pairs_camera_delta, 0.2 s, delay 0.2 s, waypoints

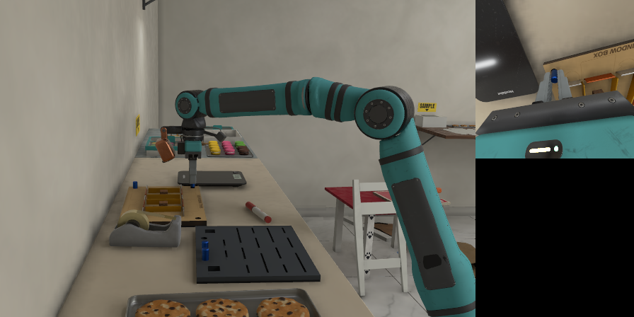R -136 61 1450, -3 98 20, 11 20 -97, 12. Base. Camera 404, 3 -98 -20

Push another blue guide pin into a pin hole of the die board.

position x=-1 y=+23 z=+5 rotation rx=+0.0 ry=-0.1 rz=+0.4 grip=-12 | base forward=+0 left=+0 turn_left=+0.0
